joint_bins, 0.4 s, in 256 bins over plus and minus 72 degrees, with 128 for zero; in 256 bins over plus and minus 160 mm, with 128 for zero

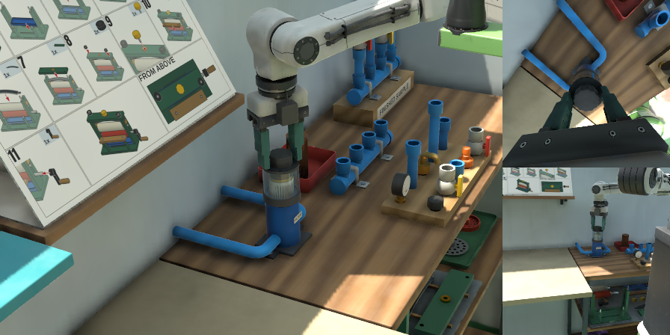R joints 46 85 -99 111 82 -84 -87, 841 10 178, 0 0 -100, -47 -88 0, 53. Torso joints 462. Base. Camera 85 1080 849, 54 -70 -47, -81 -58 -5

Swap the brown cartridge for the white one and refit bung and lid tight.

128 130 126 128 129 130 55 40 127 128 128 128
